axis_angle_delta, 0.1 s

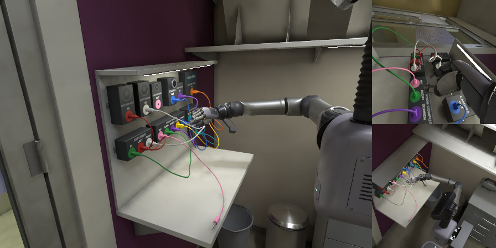R 558 -252 260, 80 29 -53, 9 81 58, 10, tips 12 23 105, 13 56 106, 5 37 62, -8 34 55. Base. Camera 192 539 534, 43 -85 -30, -90 -44 -4

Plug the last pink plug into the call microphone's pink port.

position: -6.7 -2.8 0.4; rotation: 0.30 0.64 0.70 0.2; gripper: 1.0; thumb: 0.0 0.0 -0.1; index: 0.0 0.0 0.0; middle: 0.0 0.0 0.0; ring: 0.0 0.0 0.0
base: 0.0 0.0 0.0
